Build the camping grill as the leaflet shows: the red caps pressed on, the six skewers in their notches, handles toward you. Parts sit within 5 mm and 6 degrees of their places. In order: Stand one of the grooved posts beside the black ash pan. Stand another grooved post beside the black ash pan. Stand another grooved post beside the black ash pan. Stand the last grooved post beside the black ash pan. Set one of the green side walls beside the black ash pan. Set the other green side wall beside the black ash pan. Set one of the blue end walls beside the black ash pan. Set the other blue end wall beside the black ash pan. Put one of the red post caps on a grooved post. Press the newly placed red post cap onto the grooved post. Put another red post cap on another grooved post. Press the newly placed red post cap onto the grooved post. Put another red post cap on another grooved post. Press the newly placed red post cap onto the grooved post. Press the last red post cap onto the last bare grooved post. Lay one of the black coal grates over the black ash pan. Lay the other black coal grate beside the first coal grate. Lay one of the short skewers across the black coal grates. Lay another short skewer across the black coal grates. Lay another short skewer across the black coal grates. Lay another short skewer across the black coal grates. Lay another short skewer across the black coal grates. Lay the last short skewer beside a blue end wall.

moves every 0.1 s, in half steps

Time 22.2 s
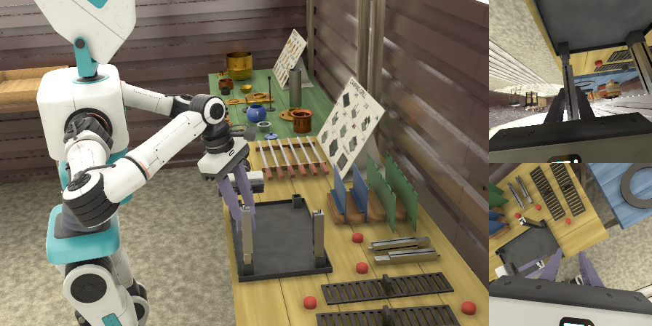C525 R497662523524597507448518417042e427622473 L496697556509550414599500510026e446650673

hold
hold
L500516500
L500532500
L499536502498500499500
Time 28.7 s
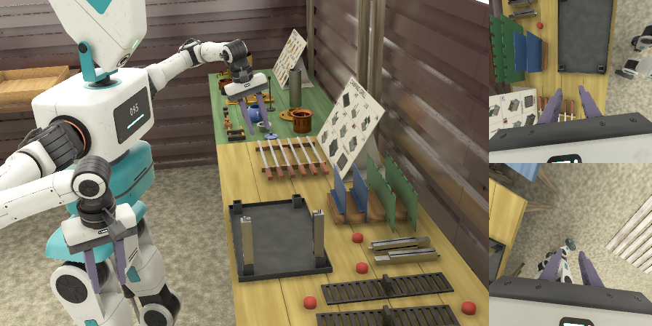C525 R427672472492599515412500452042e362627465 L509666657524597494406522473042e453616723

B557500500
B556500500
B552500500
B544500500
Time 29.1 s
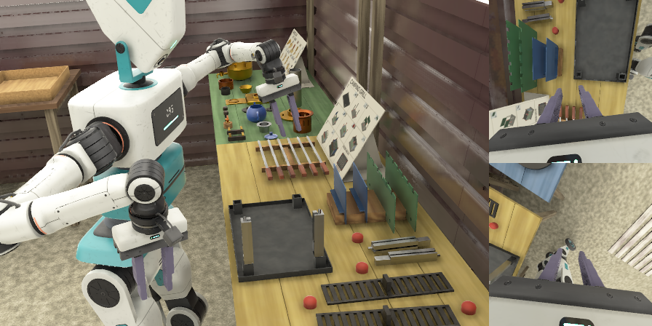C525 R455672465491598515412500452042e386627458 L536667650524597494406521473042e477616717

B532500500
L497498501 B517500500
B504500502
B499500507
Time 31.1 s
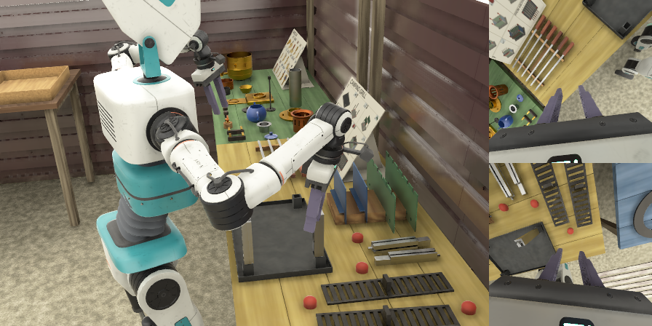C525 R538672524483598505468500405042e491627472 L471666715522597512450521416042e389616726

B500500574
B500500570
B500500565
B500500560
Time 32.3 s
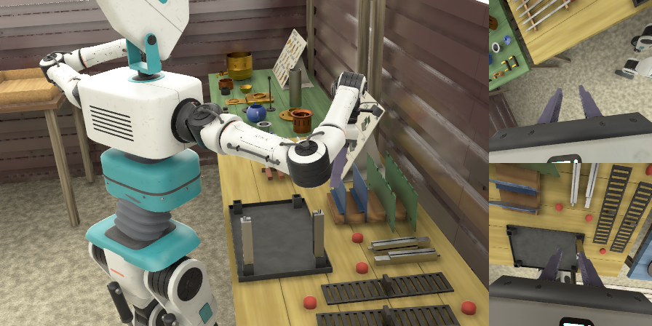C525 R555672573483598498507500400042e533627510 L420666724515597519486521403042e337616701

hold
hold
hold
R512498499
R527502494
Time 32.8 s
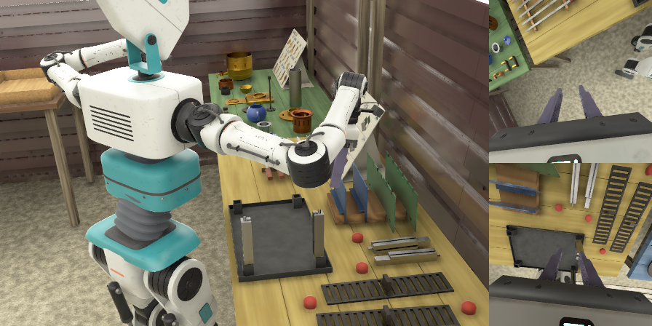C525 R555672572483598499507500400042e533627510 L420666724515597519485521403042e337616701

R545526492
R564554489
R578570487
R585576485
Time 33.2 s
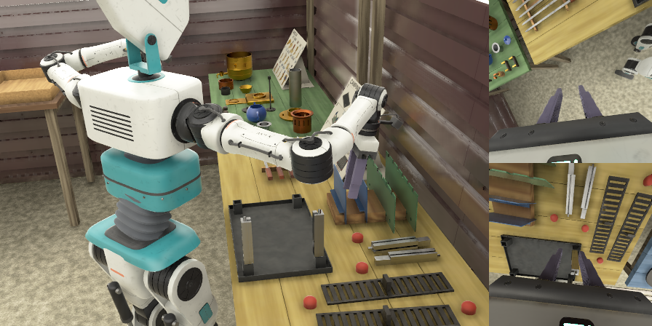C525 R569681570482598498507500400042e536625512 L420666724515597519485521403042e337616701

R588578484
R588576484
R587576486
R584578487
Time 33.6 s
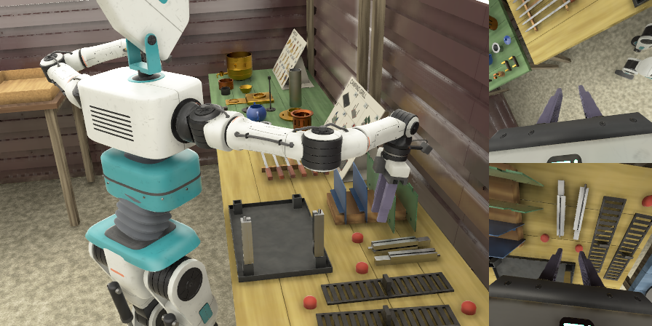C525 R588699566481598498507500400042e542623521 L420666724515597519485521403042e337616701

R576578488
R561574490
R537562495e522506545
R516548498
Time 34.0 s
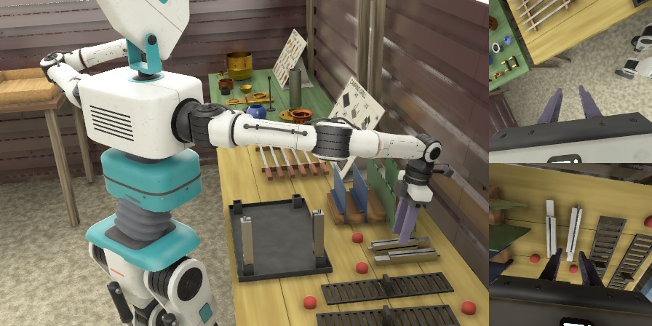C525 R601715564482598498507500400042e549624534 L420666724515597519485521403042e337616701

R504526500
R502510501
hold
hold
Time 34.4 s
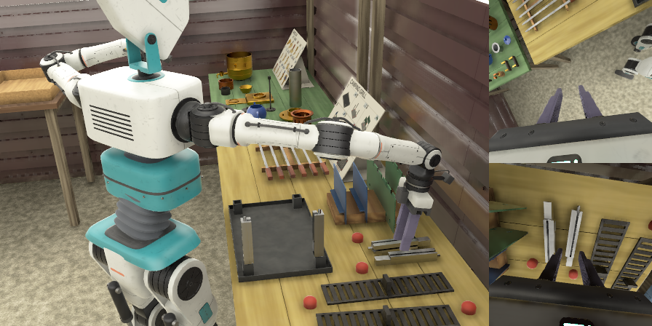C525 R601718564483598498507500400042e550625535 L420666724515597519485521403042e337616701

R504516500
R506534501
R506542501
R504540502
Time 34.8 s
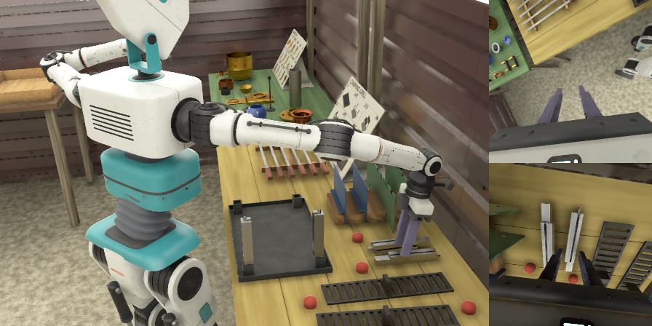C525 R602724564482598498507500400042e551628539 L420666724515597519485521403042e337616701

R500536500
R500530500
R503518499
R500506500
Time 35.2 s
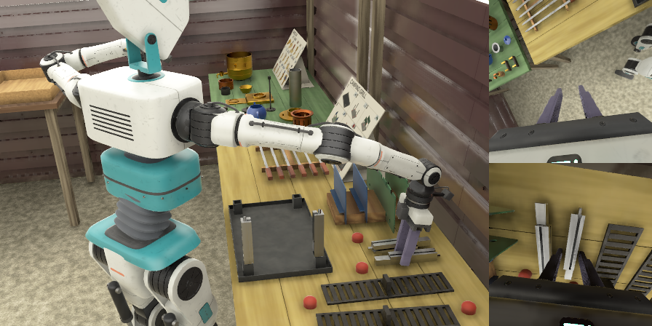C525 R603731564483598498507500400042e551631542 L420666724515597519485521403042e337616701

hold
R500498500500500500460
R500500500500500500460
R500500500500500500460
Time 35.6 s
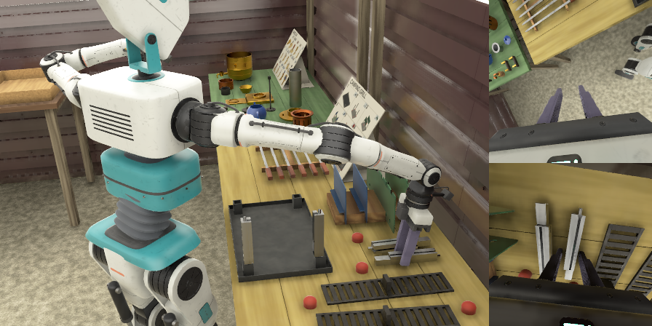C525 R603731564483598499507500400032e551630542 L420666724515597519485521403042e337616701

hold
R500500500500500500474
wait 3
R500470500
R500438500
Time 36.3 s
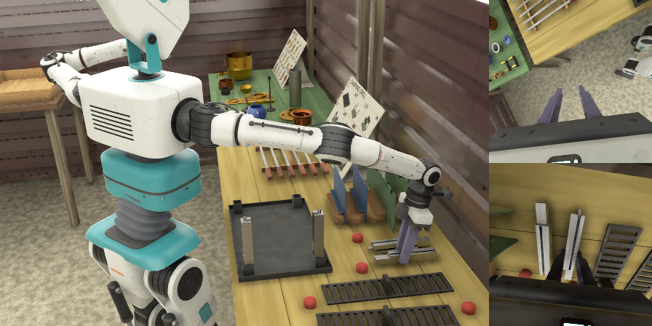C525 R603728564483598498507499400026e551629541 L420666724515597519485521403042e337616701

R490416507503490503500
R476406514505478509500
R458402525508462517500
R443402536511448525500
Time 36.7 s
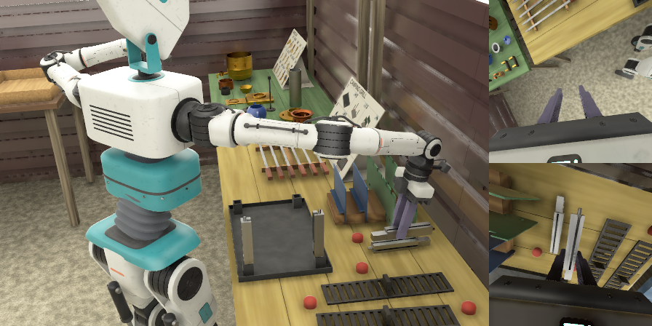C525 R597708567477597499524504403026e549623534 L420666724515597519485521403042e337616701

R436402540515440526500
R434400541518438528500
R431398542522440529500e502476514
R433400542525442528500e505478518
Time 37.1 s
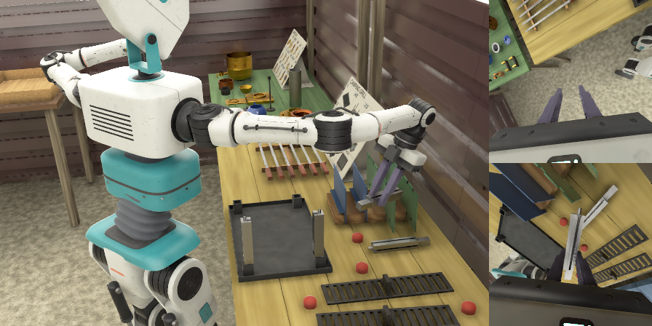C525 R583687576459591497561525425026e549619535 L420666724515597519485521403042e337616701

R439414539524448526500e503482517
R443428536523456523500e505482518
R439436539524458524500e502470516
R427446546530454526500e501462518
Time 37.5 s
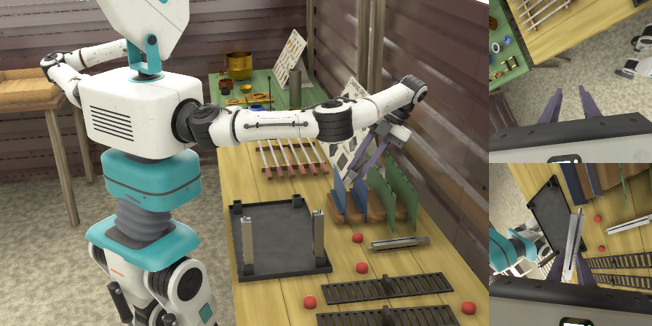C525 R570670584445583495577548458026e550614538 L420666724515597519485521403042e337616701

R414456556535450529500e501470518
R404472563537450530500e502490516
R398486566540452529500e505502518
R395494569543456530500e506506520
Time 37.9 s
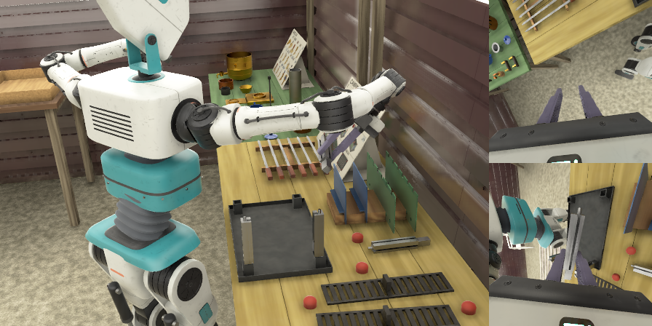C525 R549663597431572493572569505026e551611542 L420666724515597519485521403042e337616701

R394494571545458531500
R395496569547460532500
R397502568549462533500
R401516565552466532500
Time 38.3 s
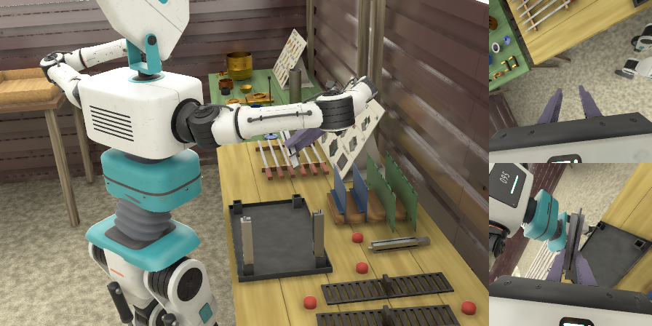C525 R526663612418557491546573550026e553613550 L420666724515597519485521403042e337616701

R406530563553470532500e509526548
R412546560555472533500
R418562556556474531500
R421572555556476531500
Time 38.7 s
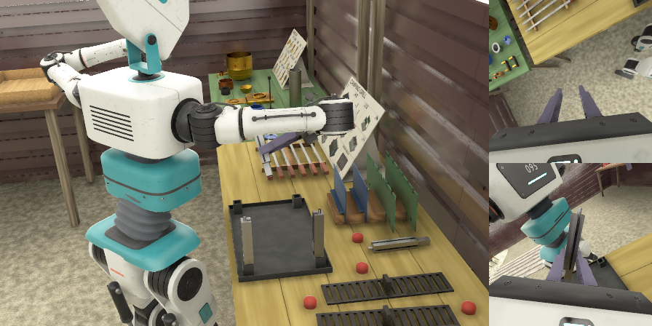C525 R507672625409540490514552584026e555622562 L420666724515597519485521403042e337616701

R422574553559480530500
R424574552557484530500
R433570547551488527500e480574559
R450564535539492522500
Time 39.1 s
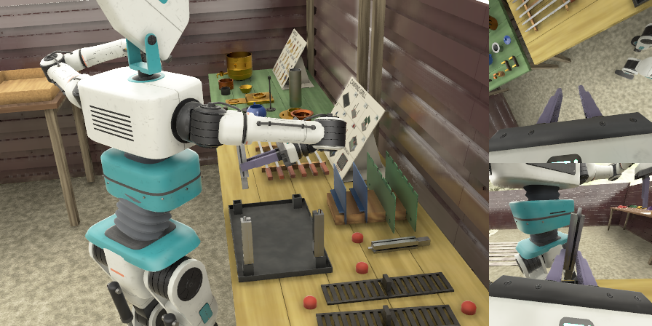C525 R490688636403522490493513599026e552639576 L420666724515597519485521403042e337616701

R466558522526496511500
R483550510513498506500
R494540504505500502500
R499520502
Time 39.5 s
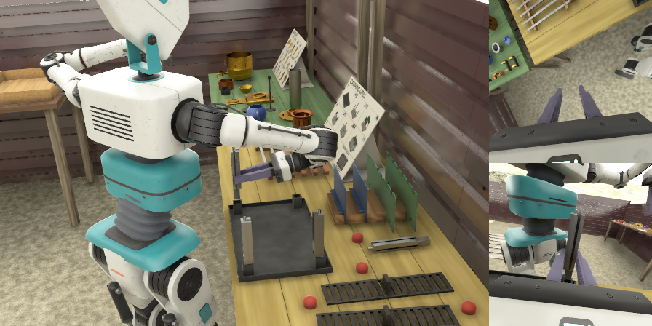C525 R486699639402517490490500600026e548648582 L420666724515597519485521403042e337616701

hold
hold
hold
R500500500
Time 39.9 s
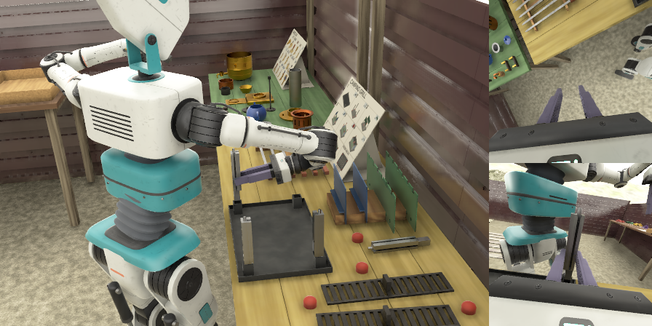C525 R486700639402518491490500600026e548649582 L420666724515597519485521403042e337616701

R500504500
R500508500
R499508502
R499508502
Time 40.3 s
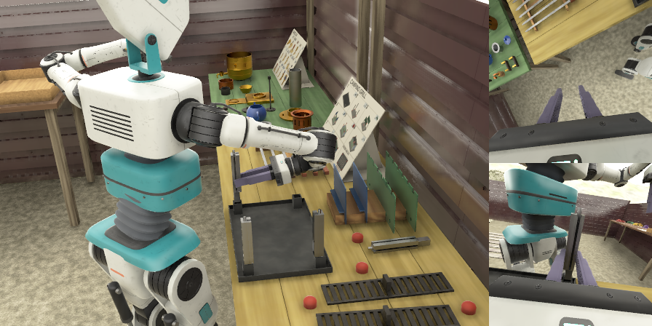C525 R486702640402517490490500600026e547650583 L420666724515597519485521403042e337616701

R500508500
R500508500
R500508500
R500508500
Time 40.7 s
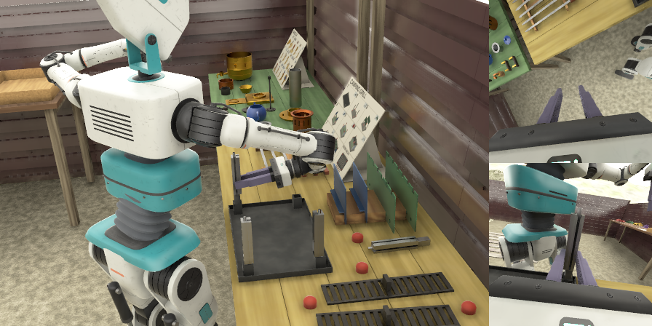C525 R486704640402517491490500600026e547651583 L420666724515597519485521403042e337616701

hold
hold
hold
R500514500
R500532500
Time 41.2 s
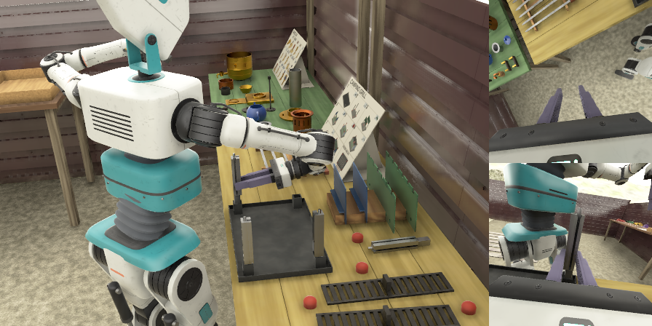C525 R486705640402518491490500600026e546652584 L420666724515597519485521403042e337616701

R498538499
R500532500
R500518500
hold
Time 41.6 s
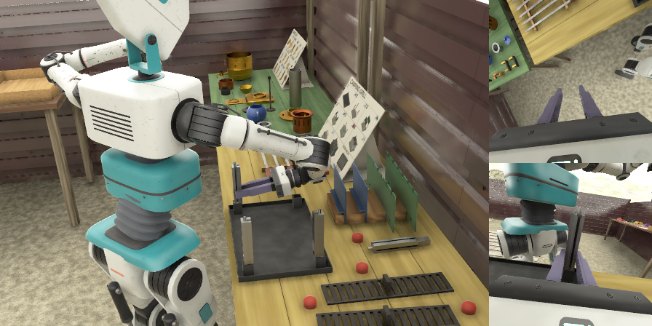C525 R486712640402517491490500600026e543656586 L420666724515597519485521403042e337616701

hold
hold
R500500500500500500516
hold
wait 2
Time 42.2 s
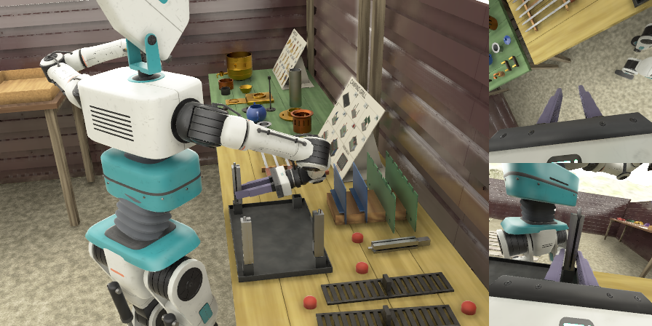C525 R486712640402518490490500600029e544656586 L420666724515597519485521403042e337616701

hold
hold
R500484500e507484499
R500454500
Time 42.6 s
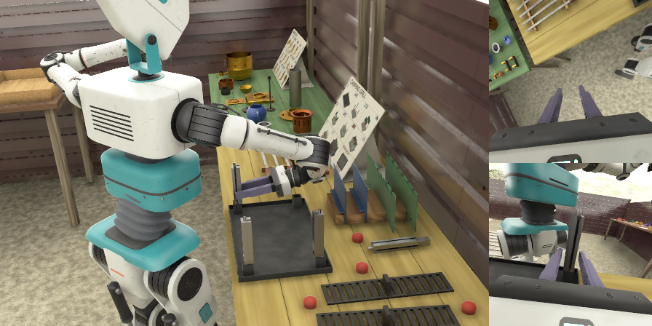C525 R486711640402517490490500600042e544655586 L420666724515597519485521403042e337616701

R501428498
R501412498
R500404500498500499500
R500406500496500498500e521446477
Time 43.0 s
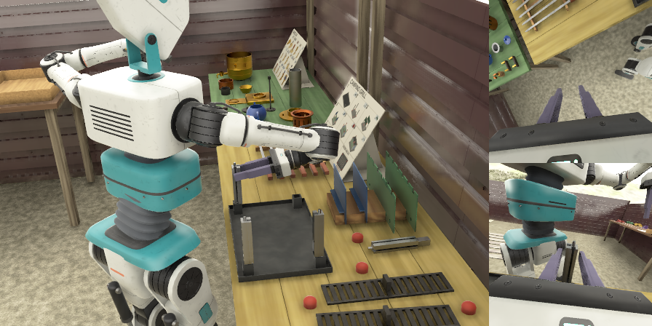C525 R486692640402518491491500600042e550645580 L420666724515597519485521403042e337616701

R509428495490502493500e518448479
R525462487480504485500e514454478
R545490476467508476500e512452473
R564504465456514467500
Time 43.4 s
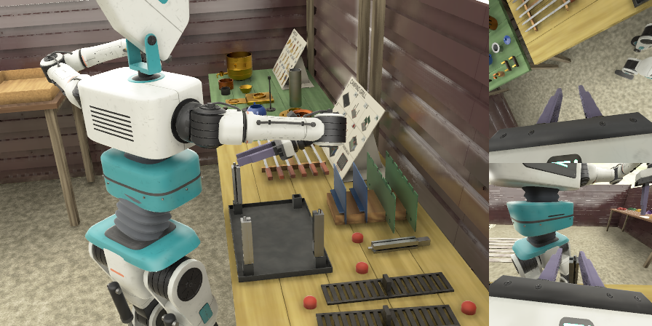C525 R491682637405528491495517598042e553633574 L420666724515597519485521403042e337616701

R572508460452520461500
R576510457451524458500
R580510457452528459500
R580510457455532458500
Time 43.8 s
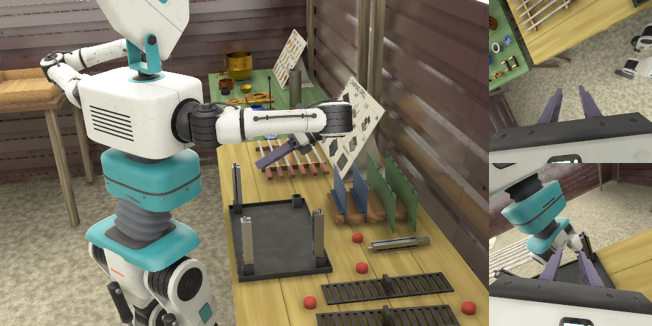C525 R508684627416553493523549584042e555622563 L420666724515597519485521403042e337616701

R580510457455536458500e496456455
R580508459457538459500
R581508460461540459500
R582508458465544460500
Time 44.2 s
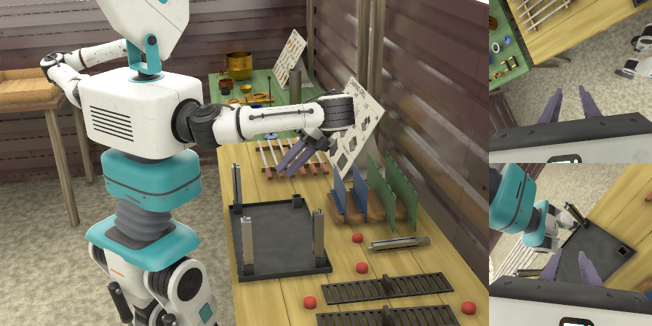C525 R526686618434575495562558553042e553614551 L420667724515597519485521403042e337616701

R582506458469548462500
R582506458471550461500
R582506458474552460500
R582504458478554462500
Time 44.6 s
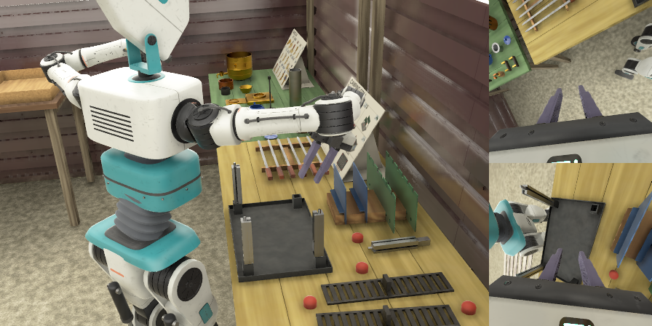C525 R545687608458591498590542511042e550613540 L420666724515597519485521403042e337616701

R584504459482556461500
R584506459486556463500
R581512460490558463500
R579518461495560463500
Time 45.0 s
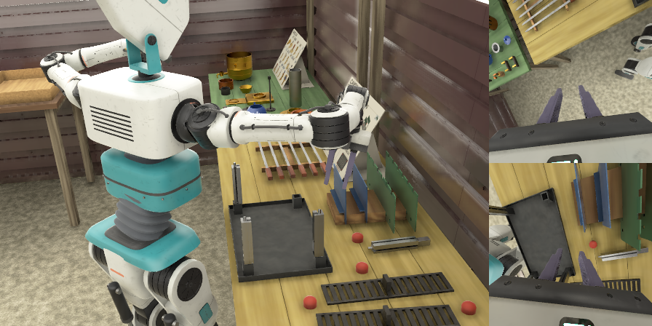C525 R563689599485599500593515466042e546616529 L420666724515597519485521403042e337616701

R578524462499560462500
R577534464503560464500
R575540465506558466500
R573544464511558465500
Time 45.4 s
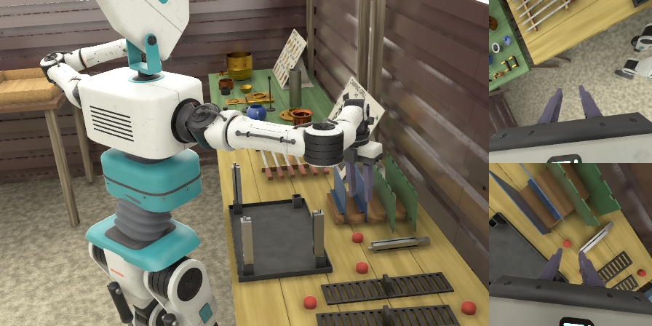C525 R580696590513599503569493428042e542622520 L420666724515597519485521403042e337616701

R571546464516558463500
R571544464520558465500
R567544466523554469500
R560548472524546471500e489502484
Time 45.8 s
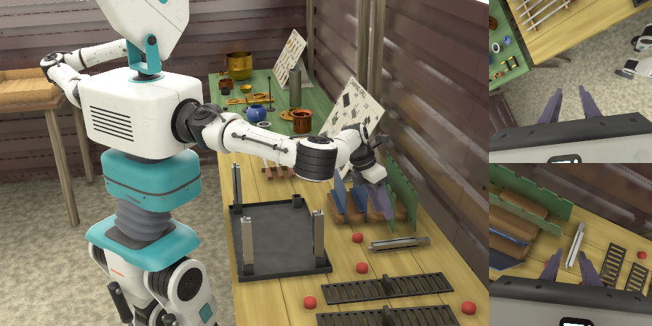C525 R596706582539592505529493404042e537627514 L420666724515597519485521403042e337616701

R544550480519534478500e500496496
R523552488509518489500e509494509
R506540496504506495500e511496509
R500518500
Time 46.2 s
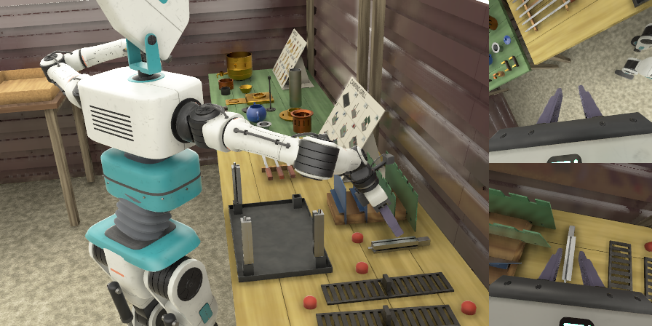C525 R602716579549587506512499401042e538626515 L420666724515597519485521403042e337616701

hold
hold
R500518500
R500536500
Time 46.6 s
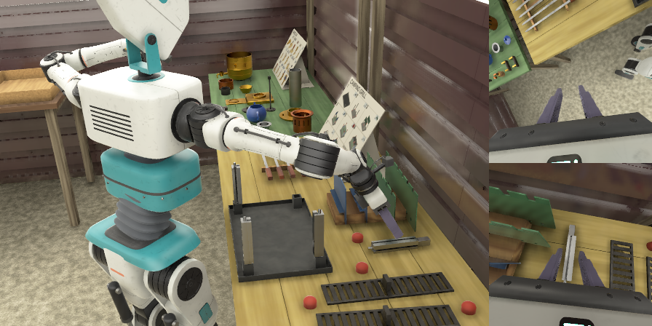C525 R602719579550587506512500401042e538626516 L420666724515597519485521403042e337616701

R500542500
R500540500
R500536500
R500530500
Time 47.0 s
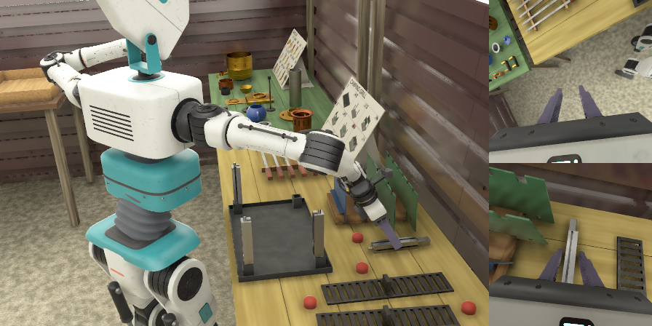C525 R602728579550587506512500401042e542626520 L420666724515597519485521403042e337616701

R500518500
hold
hold
R500498500500498500460
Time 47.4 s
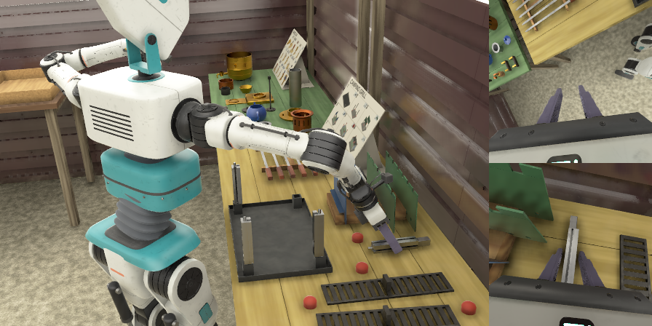C525 R602730579550587506512500401042e543626522 L420666724515597519485521403042e337616701

R500498500500500500460
R500500500500500500460
R499500502500500500460
hold
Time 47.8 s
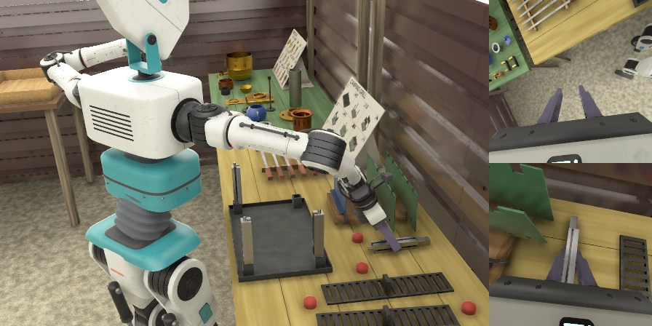C525 R602730579550587506513500401025e542626521 L420666724515597519485521403042e337616701

hold
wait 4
R500474500
R497444501502500501500
R489428506508504501500
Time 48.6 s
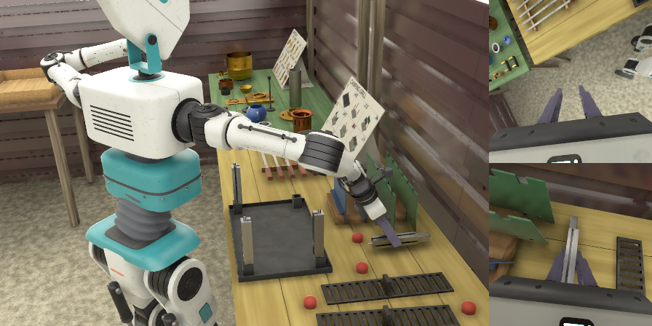C525 R602724580549587507513501401026e540626518 L420666724515597519485521403042e337616701

R471428511515510505500
R446444524528518510500
R422462533541526516500
R409468538546532520500
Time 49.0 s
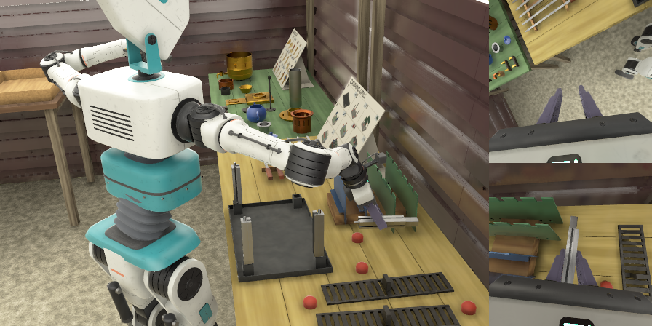C525 R590712584544588519498522402026e531627507 L420666724515597519485521403042e337616701

R403466542548534526500
R401466546548532530500
R402468548546532534500
R406470554546532536500
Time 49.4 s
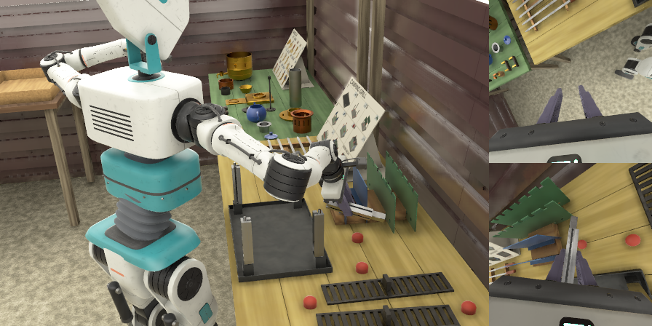C525 R568704594532585541466550420026e520630499 L420666724515597519485521403042e337616701

R408472560542532538500e469522482
R411476568540530542500
R415476574540528544500
R418478575536526547500
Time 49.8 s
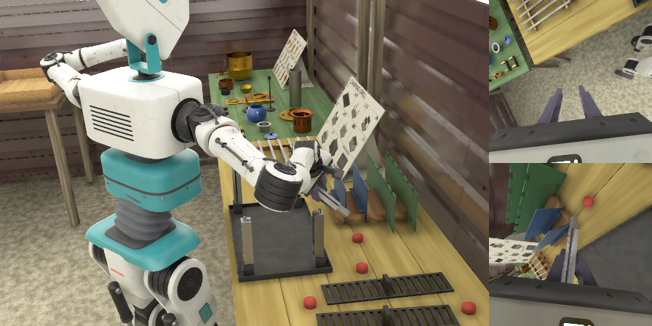C525 R549699609519577561433555450026e516633497 L420666724515597519485521403042e337616701

R422476577533524550500e529494517
R437474582532524551500e544488528
R454472585529522552500e557484543
R480466590527520553500e572470556
